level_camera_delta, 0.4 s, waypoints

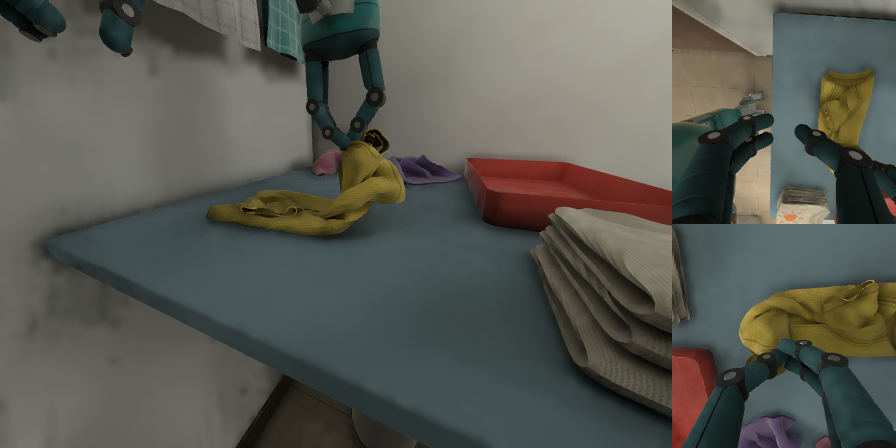R 15 9 304, 11 99 -4, -93 12 34, 0, tips 0 -5 145, 12 2 146, -12 6 146. L -178 -70 196, 0 100 1, 41 -1 91, 23, tips 0 21 146, 12 -19 147, -12 -19 147. Base. Head 17 23. Camera 123, 0 39 92, 100 0 0

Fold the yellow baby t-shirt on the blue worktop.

R487496504500500500500t500529480i500480488m500478488 L500500500500500500501t500500500i500500500m500500500
